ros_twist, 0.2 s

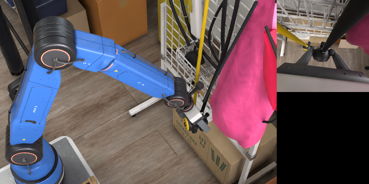R -2 -705 545, -13 -39 -91, -99 10 9, 77. Camera -707 -50 2130, 50 -27 -82, -53 -84 -5

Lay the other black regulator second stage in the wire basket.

twist: {linear: {x: 0.004, y: 0.048, z: 0.022}, angular: {x: 0.12, y: 0.26, z: -0.19}}
gripper: {position: 0.068}
